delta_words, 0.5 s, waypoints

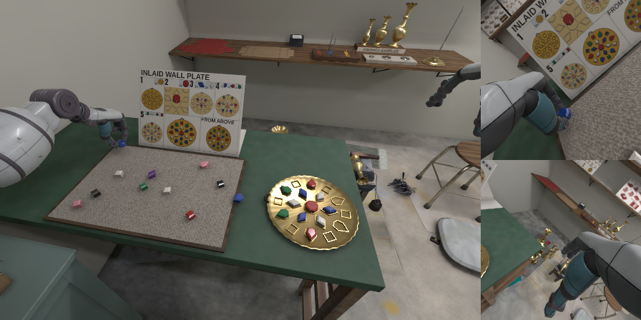R 553 293 500, 0 100 0, -11 0 99, 119, tips 21 -13 152, 30 130 154, 6 130 155. L -463 512 679, -5 100 8, -34 5 -94, 9, tips 21 -36 153, 24 -76 155, 9 -55 79. Base. Camera 1433, 0 67 74, 100 0 0

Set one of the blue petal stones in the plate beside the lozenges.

R right 0 tipaway 0t500500500 L right 120 down 1 near 89 tipnear 1 cw 22 close 9t501489497i502511497m500500500 B500500500
